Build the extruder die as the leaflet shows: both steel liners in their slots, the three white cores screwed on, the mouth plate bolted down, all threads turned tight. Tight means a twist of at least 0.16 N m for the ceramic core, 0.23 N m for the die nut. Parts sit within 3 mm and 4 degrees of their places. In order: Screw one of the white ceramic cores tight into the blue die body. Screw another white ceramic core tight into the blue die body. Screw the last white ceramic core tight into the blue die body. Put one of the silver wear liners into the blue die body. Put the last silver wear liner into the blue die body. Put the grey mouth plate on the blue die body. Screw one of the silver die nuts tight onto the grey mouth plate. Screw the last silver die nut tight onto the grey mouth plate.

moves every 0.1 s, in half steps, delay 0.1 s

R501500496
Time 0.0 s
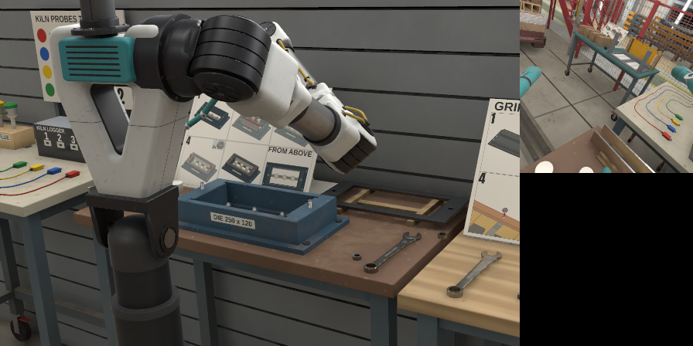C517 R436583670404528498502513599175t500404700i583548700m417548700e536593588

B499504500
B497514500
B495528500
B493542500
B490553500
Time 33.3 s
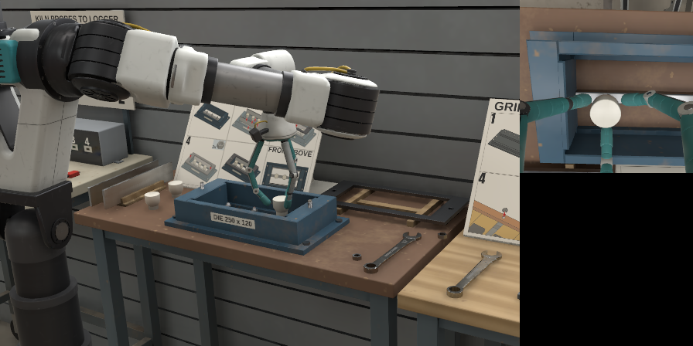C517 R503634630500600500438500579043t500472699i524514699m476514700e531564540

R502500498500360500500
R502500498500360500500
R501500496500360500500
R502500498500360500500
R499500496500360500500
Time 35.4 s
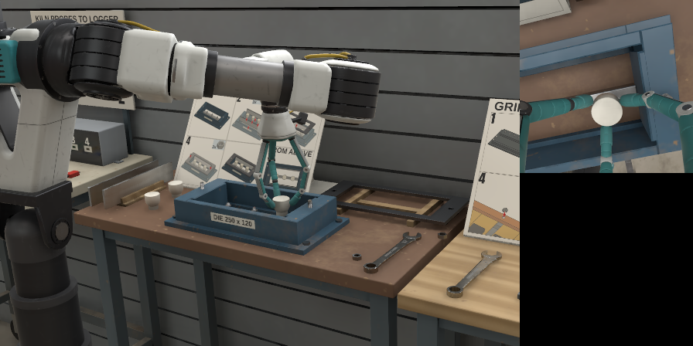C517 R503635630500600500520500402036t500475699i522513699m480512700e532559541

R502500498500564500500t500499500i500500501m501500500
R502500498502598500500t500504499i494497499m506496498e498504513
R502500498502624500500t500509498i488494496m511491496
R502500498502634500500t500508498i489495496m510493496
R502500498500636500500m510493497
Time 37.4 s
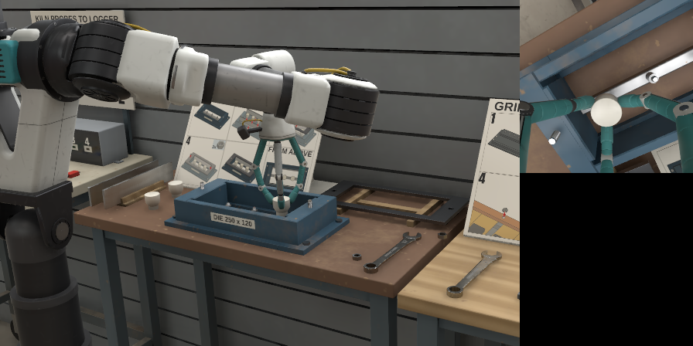C517 R504635631501600500523500597032t500477699i520511699m482512699e530565541

R497500496502638500500
R497500496500638502500
R498500498500638502500e496512513
R498500498500638502500
R498500498502638500500
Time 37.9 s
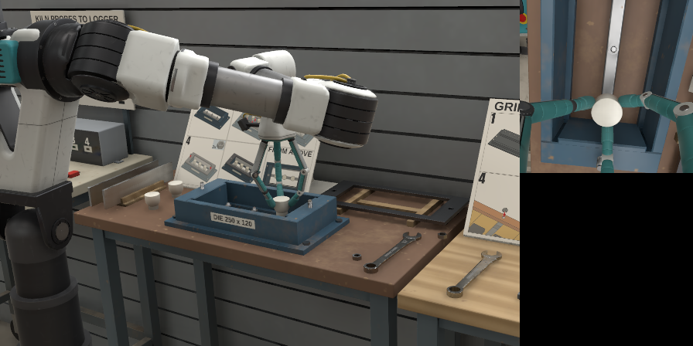C517 R504635630500600500593500536032t500478698i520512699m482512699e530568541

R498500498502638500500
R500500498502638500500
R500500498500632500500
R500500498500596500500
hold
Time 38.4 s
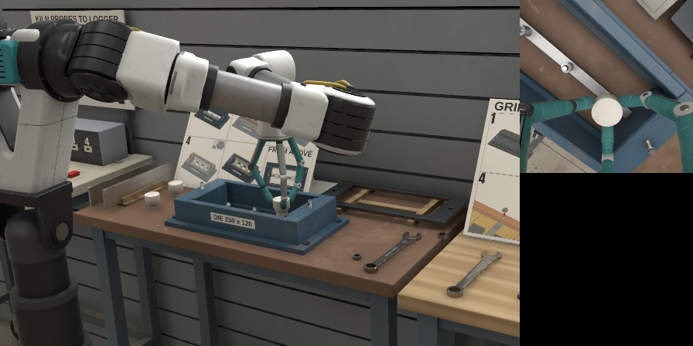C517 R503635630500600500585500447032t500478698i521511699m482512699e529571541

Rt500508498i488494496m512491495
Rt500506498i490496497m510492496
hold
hold
R500500498500496500500t500503500i495498499m505496499
R500500498500486500500t500500501i500499500m501500500
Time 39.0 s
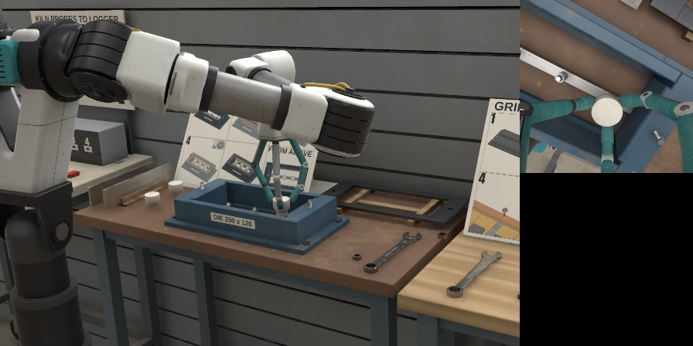C517 R503635630500600500580500440033t500477698i521512699m482512699e529571541

R500500498500450500500t500499500i501500500m499500500e502492512
R502500498500410500500t500498500i501500500m499501500
R502500498500380502500t500498500i502500500m499501500
R502500498500368502500t500499500
R502500498500364502500
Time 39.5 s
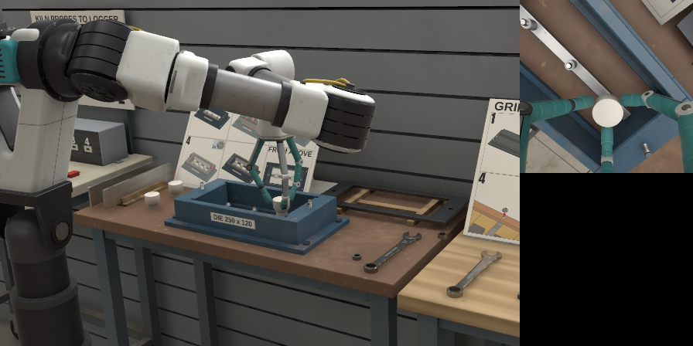C517 R503635630500600500599500486038t500475699i523513700m479513700e529569541

R502500498500362500500m500501499
R502500498500362500500
R501500496500362500500
R501500496500362500500e504486511
R501500496500362500500
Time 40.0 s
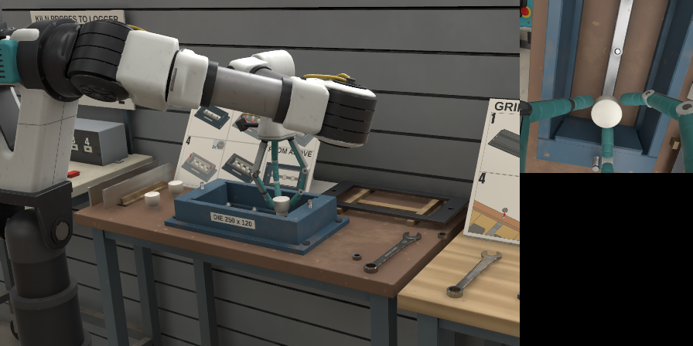C517 R503635631500600500568500574039t500475699i524513700m479514699e530567541

R502500498500362502500
R500500498500362502500t500499500m498500501
R502502498500362500500t500498501i500501500
R502500498500362500500
R502500498500362500500
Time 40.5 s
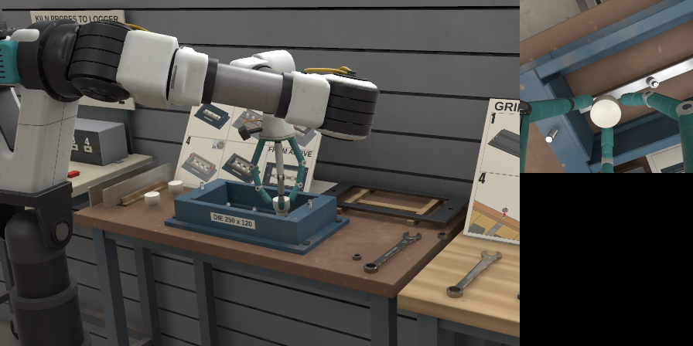C517 R503635631500600500477500597041t500473699i524514700m477515700e531564541

R501500496500362500500t500499500
R501500496500362500500m499499500e502488512
R501500496500362500500
R502500498500362500500
R500502498500362500500
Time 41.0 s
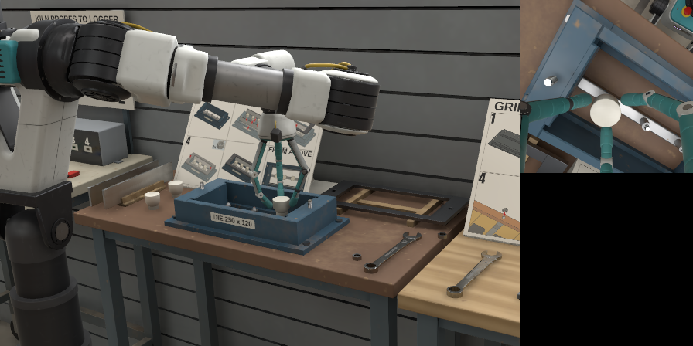C517 R503635630500600500406500535042t500472700i524514700m476514700e531562541

R500500498500362500500
R500500498500362500500
R502500498500360500500
R501500496500360500500
R501500496500362500500e501490516
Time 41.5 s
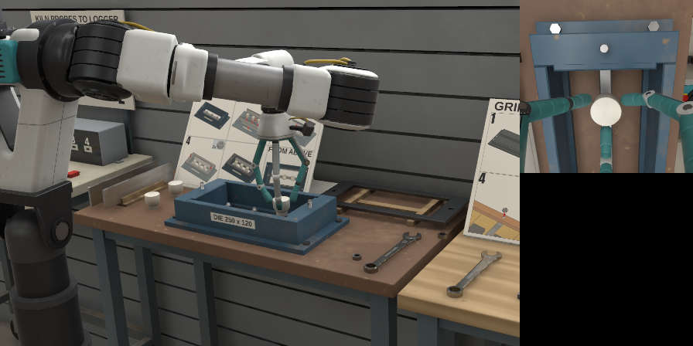C517 R503635631500600500419500442042t500472700i524514700m476513700e532561541

R499500496500370500500
R500500498500406500500
R502500498500446500500
R502500498
hold
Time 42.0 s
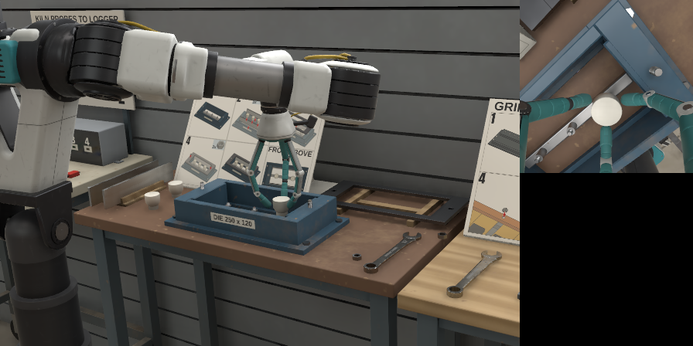C517 R503635631501600500475500403042t500472700i524514700m476513700e532559541

hold
hold
R501500496500502502500t500506500i496497500m505497500
R502500498500506502500t500510500
R502500498500516500500t500505500i496497500m505497500
R502500498500532500500t500499500i499500500m501500500
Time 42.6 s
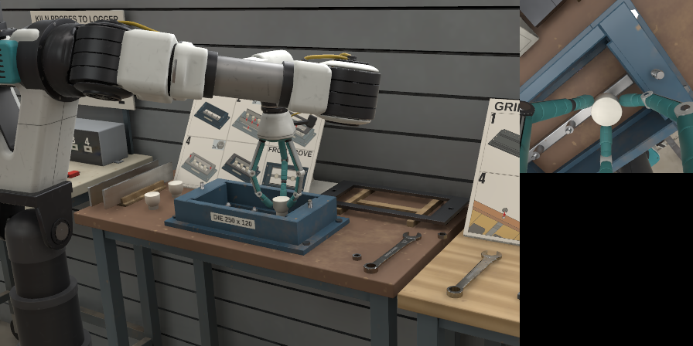C517 R503635631500600500475500403035t500477700i521512700m480511700e532559541

R501502496500568500500t500510497i487493496m512493496
R501502496500602500500t500521493i476487491m523486491
R501502496500628500500t500528490i467482486m531481486
R499500496500640500500
R499500496500646500500t500526491e498508513
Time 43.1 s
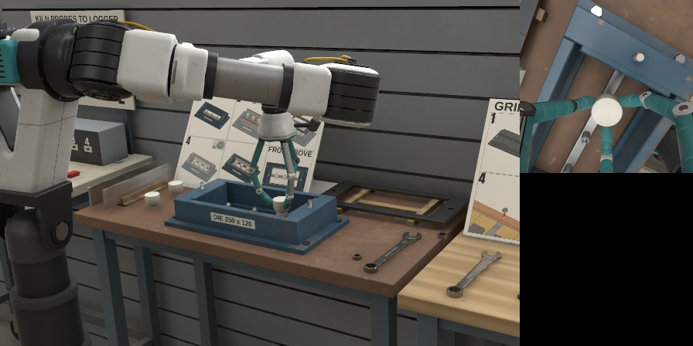C517 R504635631500600500425500433031t500478699i520511699m482511699e532561541

R499500496500646500500
R499500496500646500500
R499500496500646500500
R497500496500646500500
R497500496500646500500
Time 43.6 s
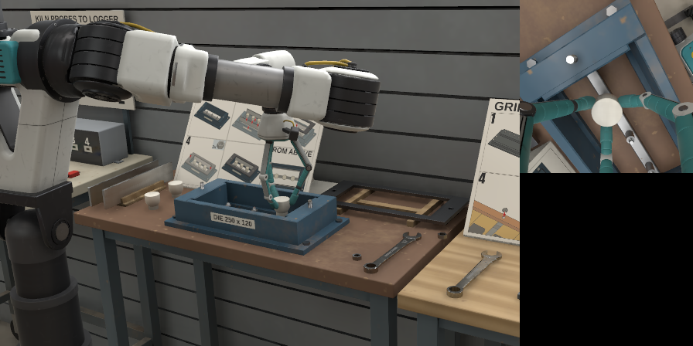C517 R504635631500600500405500530031t500478699i520511699m481511699e531562541

R497500496500646500500
R497500496500646500500e496512513
R497500496500646500500
R497500496500646500500
R497500496502646500500
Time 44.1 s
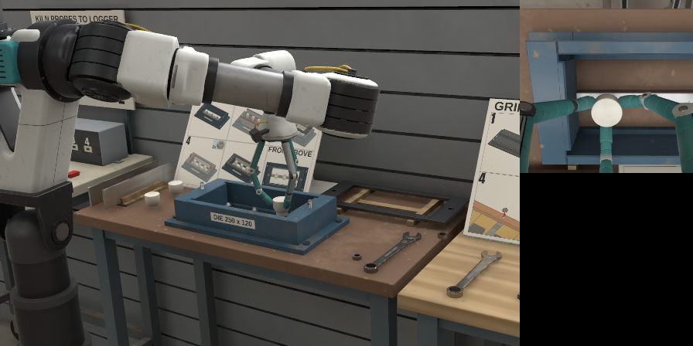C517 R504635630500600500477500597031t500479699i519512699m481511699e531564541

R498500498502646500500
R498500498500646500500
R498500498500646500500e496512513
R498500498500646500500t500525491i467485486m528477486
R496500501502638500500i465488486m525475486
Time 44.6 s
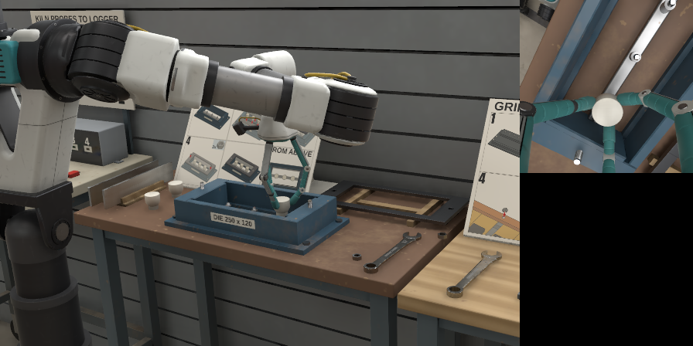C517 R504635630500600499571500570031t500479699i523507699m485515699e530567540

R496500501502602500500i463491486m522473487
Ri459497487m517467488
R500498502i460501487m515461487
Rt501523492i459505487m513458486
Rt501523492i459506487m513457486
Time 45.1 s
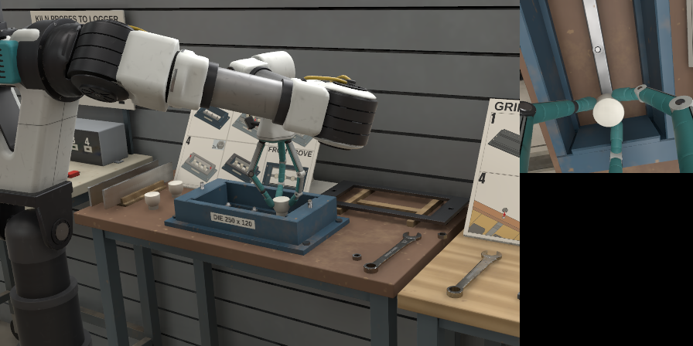C517 R503635630500600500597500525031t500480698i524501698m491521698e530568541

Rt501523492i458508487
Rt501512496i479502495m512484494
Rt500499500i502499500m501500500
Ri503500500m501500500
Rt500499500i503501500m500499500
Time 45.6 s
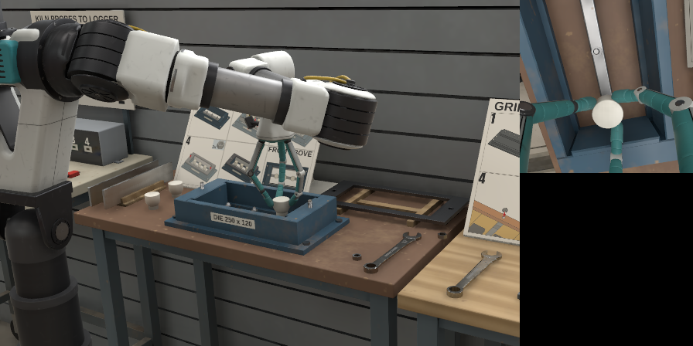C517 R503635630500600500597500524034t500478698i524501698m490523698e530568541

Rt500499500i502502500m499500499
Rt500498499i503502500m498500499
Rt500492500i504508501m488500500
Rt500492501i502510501m486496501
Rt500495501i500509501m489495501
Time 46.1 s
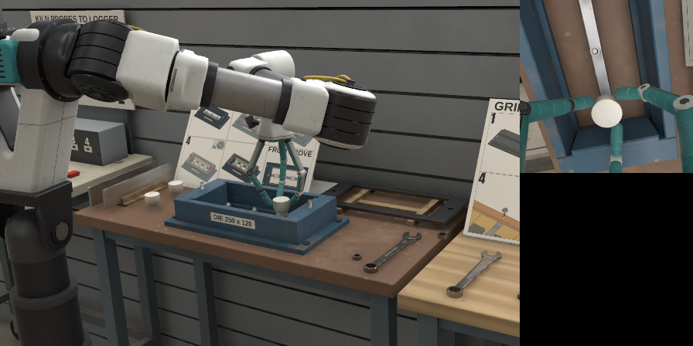C517 R503635631501600500597499523045t500471698i528507699m482522698e530568541

Ri499505501m495496501
Ri500503500m498497500
Ri500502500m499498500
R501486496
R501464496
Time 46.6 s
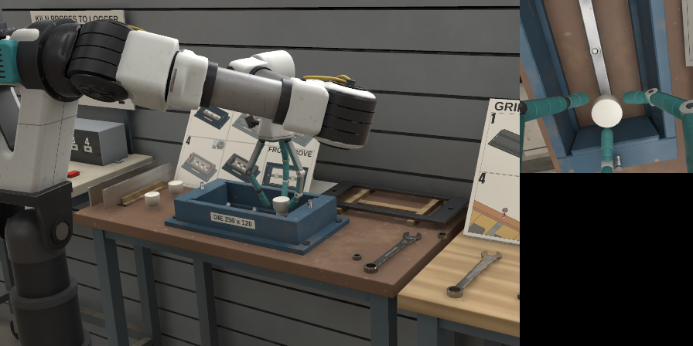C517 R503635631500600500597500523049t500469699i527515699m473516699e530568541

R488448500500482500500
R463450509500446500500
R440464516500412500500
R423482521500388500500
R416496520498376500500
